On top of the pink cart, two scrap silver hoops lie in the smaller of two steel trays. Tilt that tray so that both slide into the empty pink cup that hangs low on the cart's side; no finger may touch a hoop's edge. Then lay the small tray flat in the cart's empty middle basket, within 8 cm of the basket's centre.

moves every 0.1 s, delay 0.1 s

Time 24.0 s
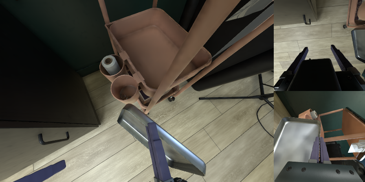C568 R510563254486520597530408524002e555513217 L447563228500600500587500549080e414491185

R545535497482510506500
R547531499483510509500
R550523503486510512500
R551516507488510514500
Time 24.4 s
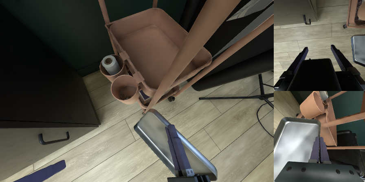C568 R525575254494540592540417538002e563512217 L447563228500600500587500549080e414491185

R552505512491509516500
R550496515495508518500
R548486518498506519500
R543479520501504520500
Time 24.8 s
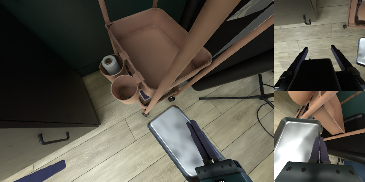C568 R544579257495550586561433542002e581507221 L447563228500600500587500549080e414491185

R537472523504503520500
R531468526506502520500
R524466529507502520500
R518466532508502520500
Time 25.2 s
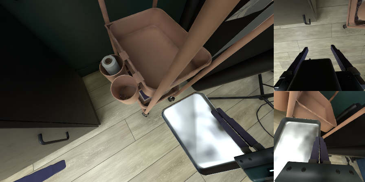C568 R559569266486545588578450538002e596498230 L447564228500600500587500549080e414491185

R511468537508504520500e514488527
R505470542509505520500
R500472546509506520500
R496474548508506519500
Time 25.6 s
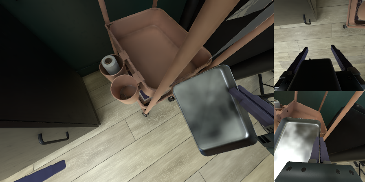C568 R564556282480529594592472529002e603492243 L447563228500600500587500549080e414491185

R494475549507507519500
R491475550507506520500
R489476549507506520500
R488477546506505520500
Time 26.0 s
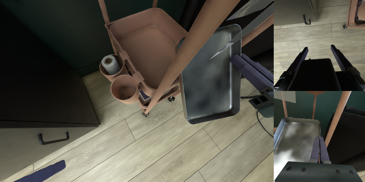C568 R562547298482516597598491520002e603492248 L447563228500600500587500549080e414491185

R487479543504505521500
R485482541503504522500
R481489539501503521500
R475497539500502520500
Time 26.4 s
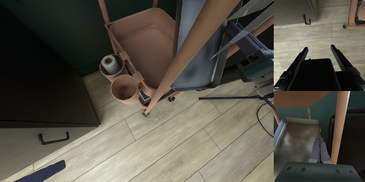C568 R557539315486505599598516513002e601494254 L447563228500600500587500549080e414491185

R468506539498498514500
R464512539498494507500
R466515535497489497500
R471516530497487489500
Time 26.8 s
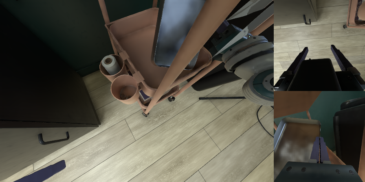C568 R546540330484503599593535514002e595501258 L447563228500600500587500549080e414491185

R478518523497486484500
R482522519496486483500
R483528515495486483500
R483533514494487484500
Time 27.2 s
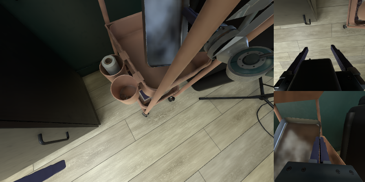C568 R535548341467512594594516531002e590503266 L447563228500600500587500549080e414491185

R482539512491488486500
R480544510488488488500
R481547506485489490500
R483545502484491491500
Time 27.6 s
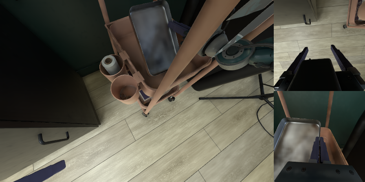C568 R528564346456530585589504545002e583506271 L447563228500600500587500549080e414491185

R491539498482494490500
R498532496482496489500
R503522496484498489500
R506516496486498489500
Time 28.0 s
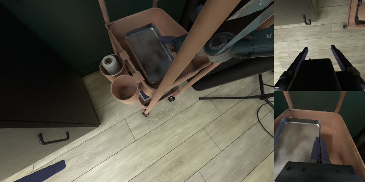C568 R525577345455551573586503551002e580507274 L447563228500600500587500549080e414491185

R507514496487499491500
R508515497489500493500
R504518498493500496500
R501519499
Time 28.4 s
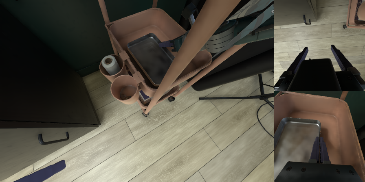C568 R527583344461567563585500553002e579501281 L447563228500600500587500549080e414491185

R499514499
hold
R501501500
hold
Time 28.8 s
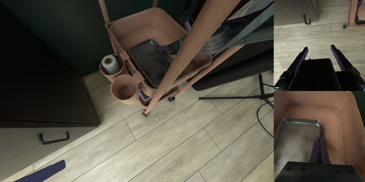C568 R527588344462570561585500553002e575504281 L447563228500600500587500549080e414491185

hold
R500500500500500500520
hold
hold
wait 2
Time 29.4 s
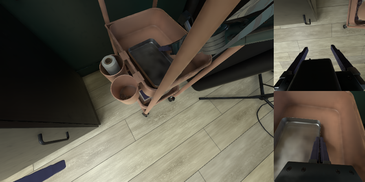C568 R528588344462570561585500553006e575504281 L447563228500600500587500549080e414491185

hold
hold
hold
R502496496501500501500
R506487488
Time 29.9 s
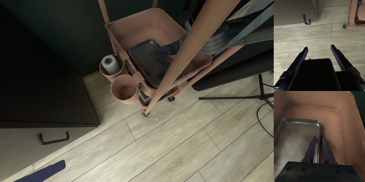C568 R528588344462570561585500553022e575504281 L447563228500600500587500549080e414491185

R511480480502501501500
R514476477503501501500
R515474473504501502500
R515473470505501503500
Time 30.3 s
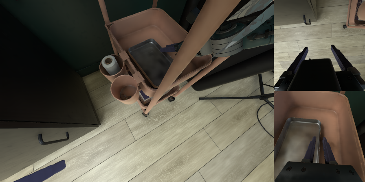C568 R532581336462568563586500552022e587498278 L447563228500600500587500549080e414491185

R516472464506501504500
R517472459508501504500
R518475455510501505500
R518479451512502506500e515492482
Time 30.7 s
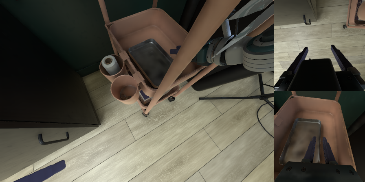C568 R538570322460561569586499550022e597490272 L447563228500600500587500549080e414491185

R518484449512502507500e510499481
R518490450511502507500
R517495455509502506500
R516500462507501504500
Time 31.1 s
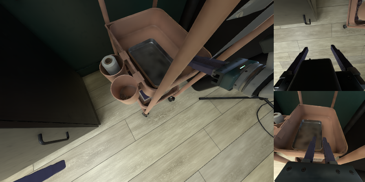C568 R545565303458547578588499548022e600491264 L447563228500600500587500549080e414491185

R512501474505501502500
R507501487
hold
hold
